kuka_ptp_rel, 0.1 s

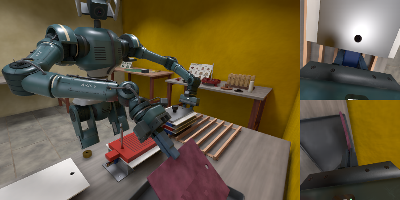R joints 66 40 -79 82 28 -50 -26, 679 -236 157, 79 -2 -61, 61 -4 79, 3. L joints 61 50 -80 83 88 -69 -68, 485 258 39, -3 -26 -96, -99 11 0, 32. Torso joints 468. Base. Camera 828 -519 406, -59 74 -31, 78 63 2

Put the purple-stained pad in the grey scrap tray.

R: PTP_REL {A1 0.08, A2 -0.12, A3 -0.01, A4 -0.28, A5 0.38, A6 0.00, A7 -0.26}
R: GRIP(0.1)
L: GRIP(0.3)
